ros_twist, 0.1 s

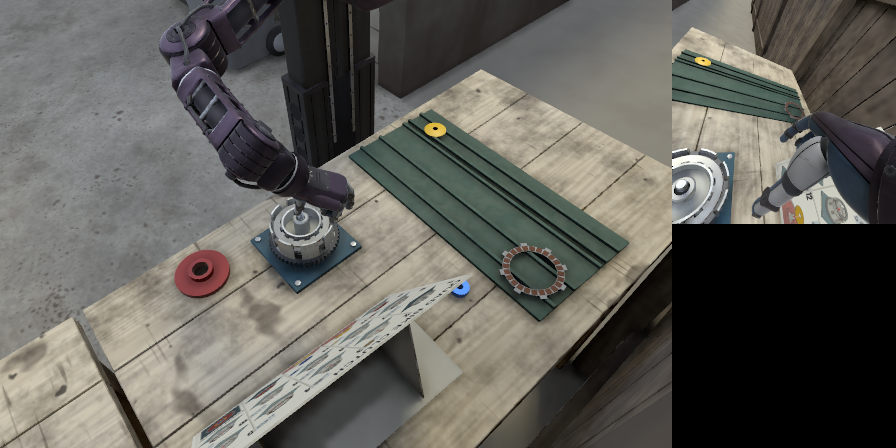R 427 -415 213, -13 8 -99, 57 82 -1, 53, tips 13 -12 103, 18 73 106, 5 34 54, -8 32 50, -18 32 46. Base. Camera 842 -694 792, -51 36 -78, 63 78 -5

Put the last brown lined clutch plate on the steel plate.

twist: {linear: {x: 0.006, y: 0.009, z: -0.084}, angular: {x: 0.00, y: 0.00, z: 0.00}}
gripper: {position: 0.053}
thumb: {thumb_x: 0.000, thumb_y: 0.000, thumb_z: 0.000}
index: {index_x: 0.000, index_y: 0.000, index_z: 0.000}
middle: {middle_x: 0.000, middle_y: 0.000, middle_z: 0.000}
ring: {ring_x: 0.000, ring_y: 0.000, ring_z: 0.000}
little: {little_x: 0.000, little_y: 0.000, little_z: 0.000}
cmd_vel: {linear: {x: 0.000, y: 0.000}, angular: {z: 0.00}}
